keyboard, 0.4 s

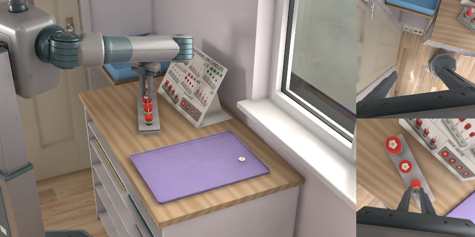R -156 1108 2127, 0 100 0, 86 0 -51, 26. L -746 803 2424, 0 100 0, 73 0 -69, 128. Base. Camera 1238, -1 50 86, 100 1 0

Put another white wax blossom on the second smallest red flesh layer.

R> f30 w2 x7
